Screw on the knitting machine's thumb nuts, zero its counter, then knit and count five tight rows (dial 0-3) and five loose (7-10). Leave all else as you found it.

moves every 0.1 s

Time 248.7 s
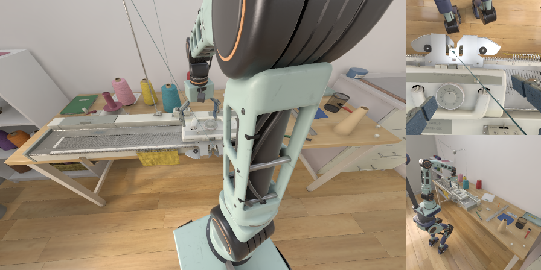C546 R498599367500600499407500463138e516501286

R500500500500500500460
R506500500500498500460
R516499501500494500460
R530499502500490500460
R545499503500485500460
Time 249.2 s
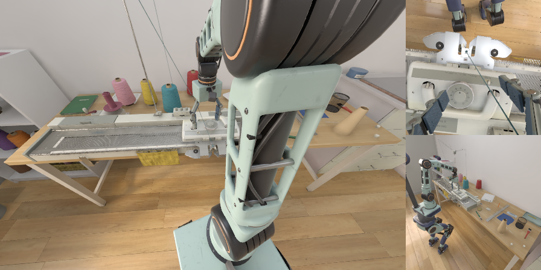C546 R507598368500600499412500453095e518500285

R554499504500481500460
R560498504500479500460
R561498502500479499467
R561499498501479499500
R560501493501480499500
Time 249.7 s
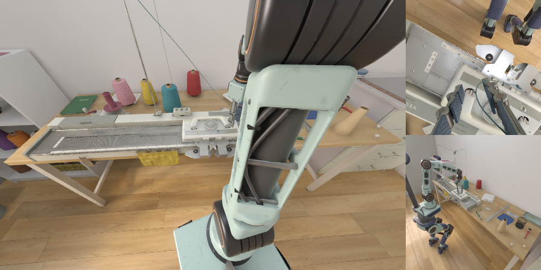C546 R540598369499600500437500423040e522500286

R560503488500480499500
R559505482500481499500
R555506476500482499500
R554507472500483499500
R554508470500483499500
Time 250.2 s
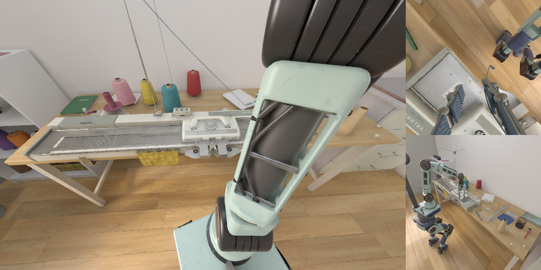C546 R572601357499600500466500406040e527500286

R553508470500484499500
R553507469500484499500
R552507470500484499500
R549507472500484499500
R545506475500486499500
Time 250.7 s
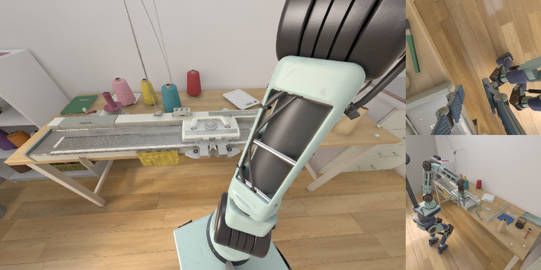C546 R600605340499600501496501400040e534502290

R537505479499489499500
R527504484499491499500
R517503490500494499500
R509501495
R503500498500499499500
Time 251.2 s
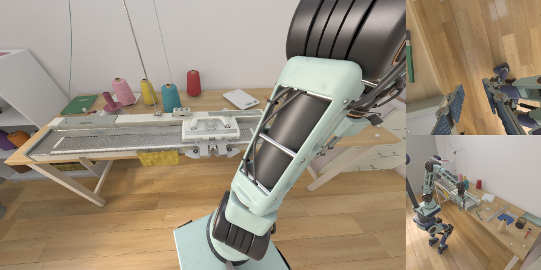C546 R611606334499600500507500400040e539504294

hold
hold
hold
hold
hold
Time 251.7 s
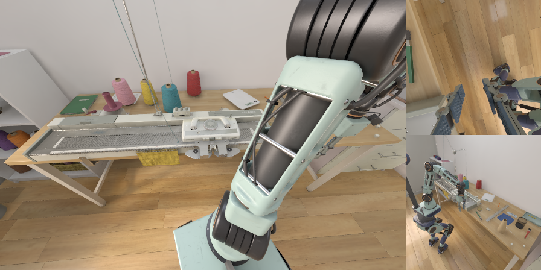C546 R611606334500600500508500400040e539504294

B500497500
B499495500
B499492500
B498490500
B498487500
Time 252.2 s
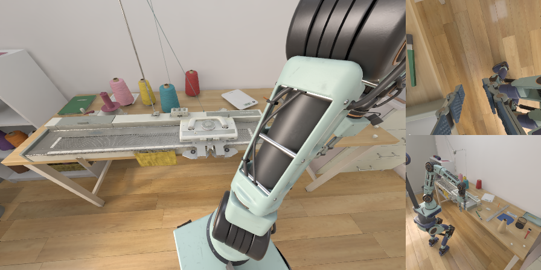C546 R611606334500600500508500400040e539504294

B498485500
B498482500
B497480500
B496478500
B496476500
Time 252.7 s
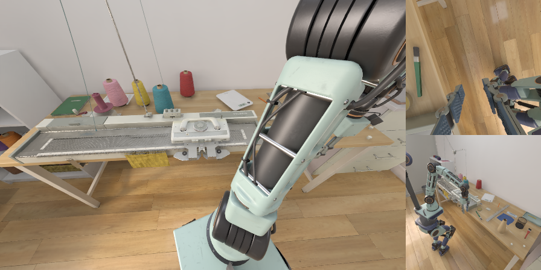C546 R611606334500600500508500400040e538504294

B496474500
B496472500
R500500500 B496470500
B496469500
B495468500
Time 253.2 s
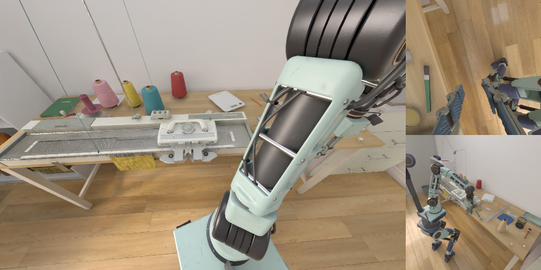C546 R611606334500600500508500400040e538504293

B495466500
B495464500
B495463500
B494463500
B494462500
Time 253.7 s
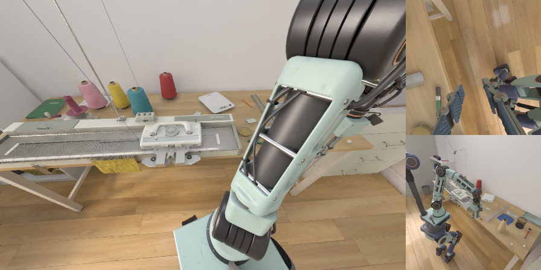C546 R611606334500600500508500400040e537504293

B494462499
B494461499
B494460500
B495461500
B495461500
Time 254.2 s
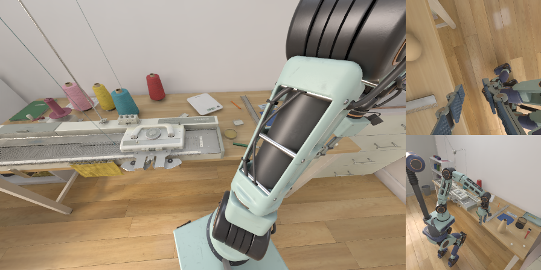C546 R611606334500600500508500400040e539504294

B494461500
B494461500
B494461500
B494462500
B495464500
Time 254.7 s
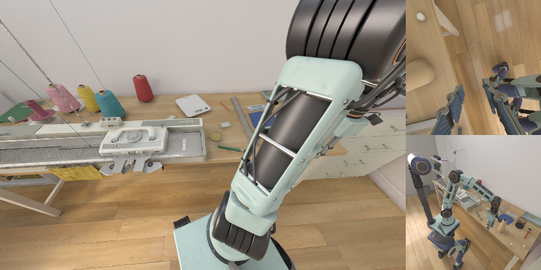C546 R611607334500600500508500400040e537504293

B495464500
B495465500
B495466500
B495468500
B495470500
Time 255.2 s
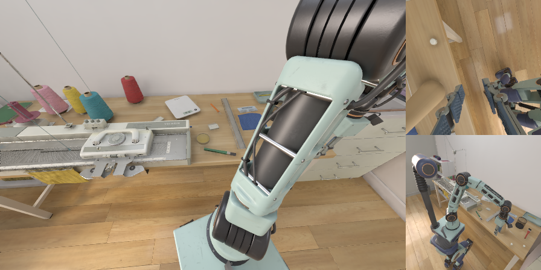C546 R611607334500600500508500400040e538504293

B496472500
B496474500
B497476500
B497478500
B497480500
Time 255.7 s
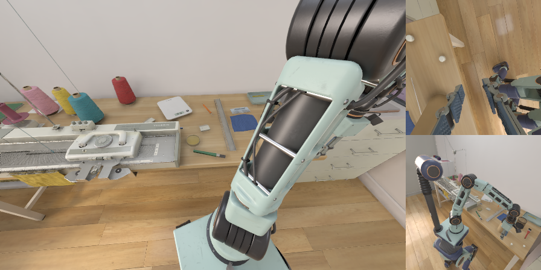C546 R611606334500600500508500400040e538504294

B497482500
B498485500
B498487500
B498489500
B499492500
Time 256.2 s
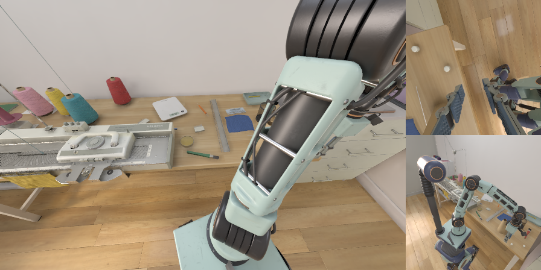C546 R611607334500600500508500400040e539504294

B499495500
B500497500
hold
hold
hold
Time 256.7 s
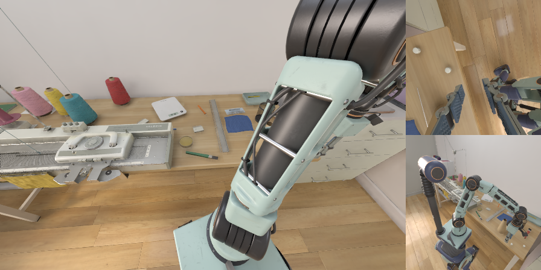C546 R611606334500600500508500400040e539504294

hold
hold
hold
hold
hold
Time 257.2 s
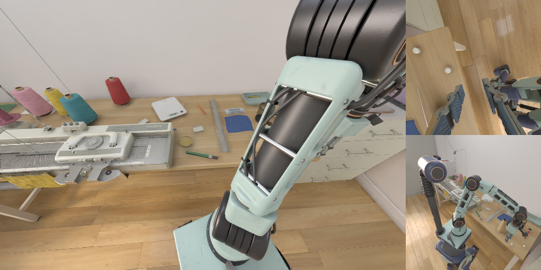C546 R611606334500600500508500400040e539504294

hold
hold
R501504506
R503510514
R505517523
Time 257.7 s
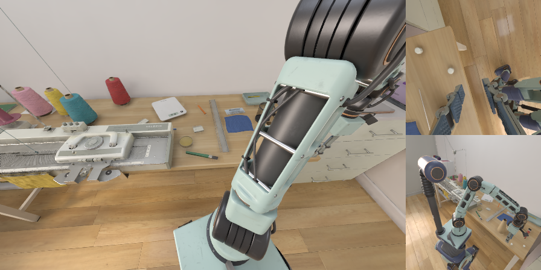C546 R612609338500600500508500400040e540505297

R507522530
R507525533
R507525532
R505525522
R502524511
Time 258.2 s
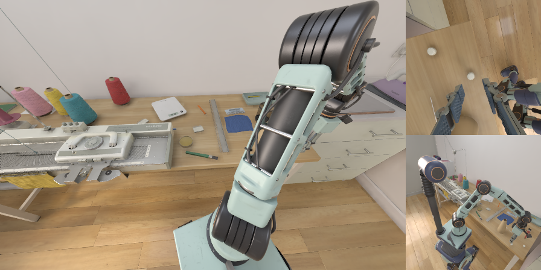C546 R615623353499600499508500400040e547513311

R500519504
R500512501
R500506499
hold
hold
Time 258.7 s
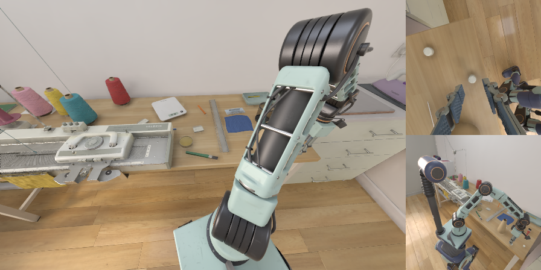C546 R615628353500600500508500400040e549515313

hold
hold
hold
hold
hold
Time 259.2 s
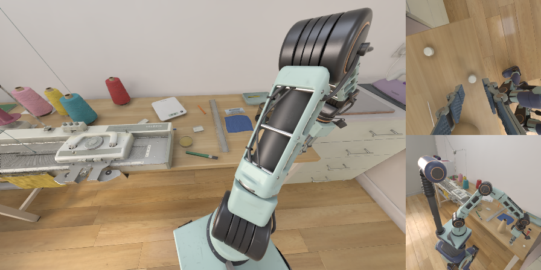C546 R615628353500600500508500400040e549515313

hold
hold
hold
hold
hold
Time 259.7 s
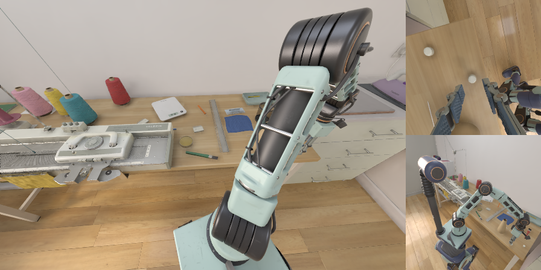C546 R615628353500600500508500400040e549515313

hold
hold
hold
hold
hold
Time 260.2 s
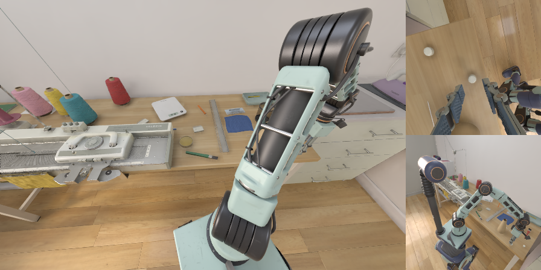C546 R615628353500600500508500400040e549515313

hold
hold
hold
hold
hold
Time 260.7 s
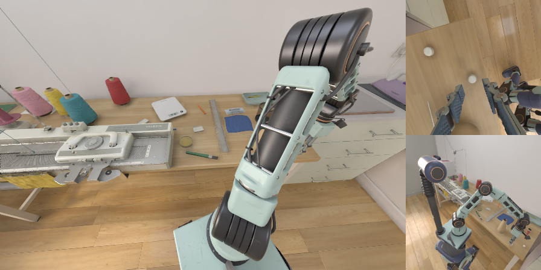C546 R615628353500600500508500400040e549515313

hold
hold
R500509500
R500517501
R500518501
R500514500
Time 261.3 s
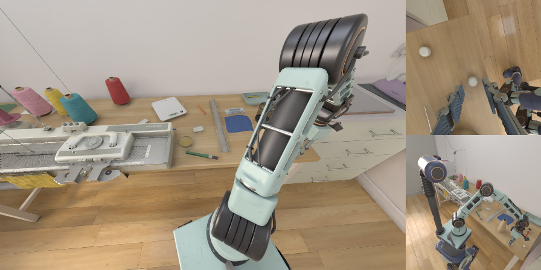C546 R615633353500600500508500400040e550516315

R500508499
hold
hold
R500500500500500500469
hold
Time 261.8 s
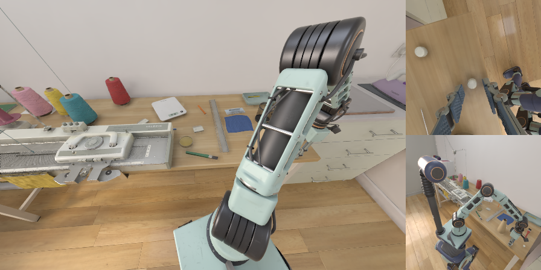C546 R615635353500600500508500400038e551517316

hold
hold
hold
hold
hold
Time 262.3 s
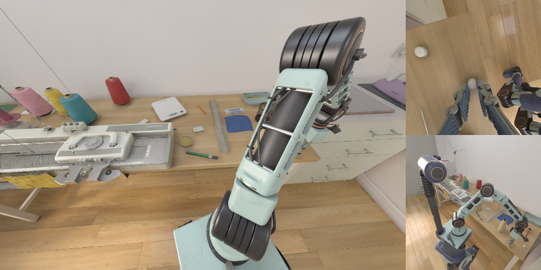C546 R615635353500600500508500400017e551517316

hold
hold
Re508497490
Re515495482
Re517495480
Re516497481
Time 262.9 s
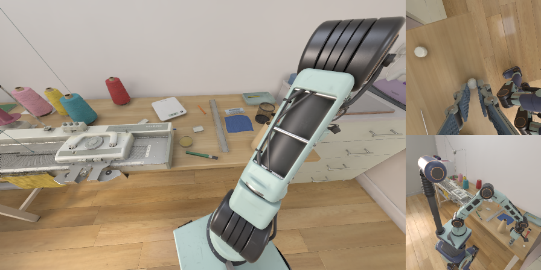C546 R615636353500600500508500400017e556516310

R501500500e516498482
R501500500500500500500e516499483
Re515500483
Re516501482
R500500499e516501482
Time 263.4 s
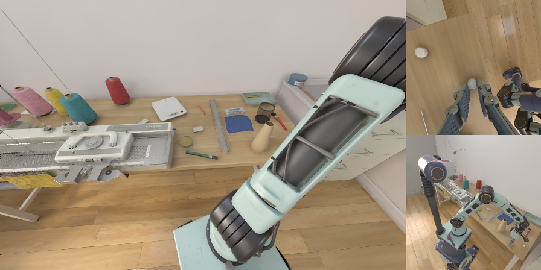C546 R615635353500600500508500400017e564515301

R500500499500500500500e516502483
Re517504482
Re518505483
Re518507483
R500501500e519508482
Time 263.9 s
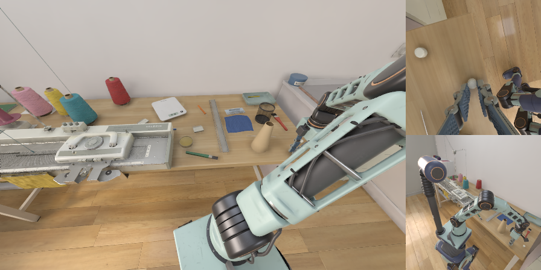C546 R615635353500600500508500400017e574517291

R500501499e520510482
Re521512482
Re522514481
R500501500499500500500e529520476
Re526522479
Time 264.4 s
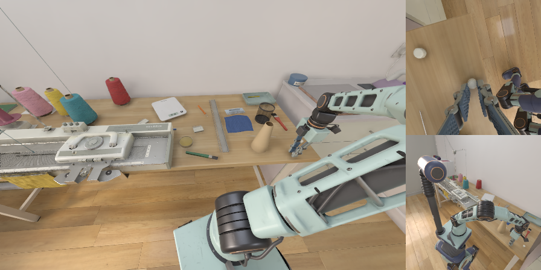C546 R615635353500600500508500400017e585524281

Re524522481
Re524525482
R500502500e524528482
R499501500e522529484
R497492500500498500500e512517489
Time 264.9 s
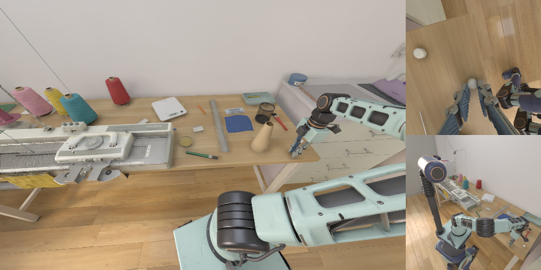C546 R615635353500600500508500400017e597538271

R495480500500495500500e500500493
R492464499500490500500e492488494
R490451499500487501500e488483494
R488442499499485501500e486481494
R486438499499484500500e485482496
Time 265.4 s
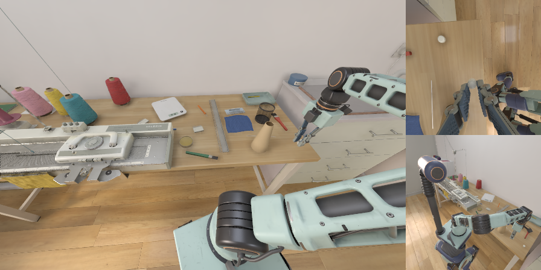C546 R610610353500600501529501404017e594532267

R481439499499483500500e485483497
R474443498499482501500
R460460497499481501500
R447479496499481501500
R438492495500482500500
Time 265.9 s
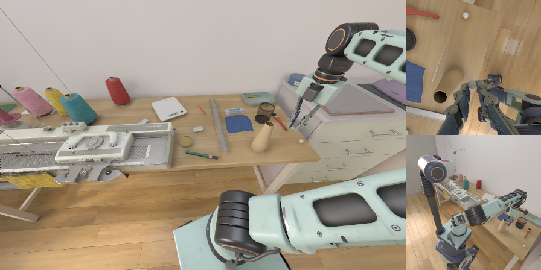C546 R589588351501600501560500420017e585523264

R436499495500484501500
R435501495499484501500
R435501495499483501500
R435501495500484502500
R436501495500484502500
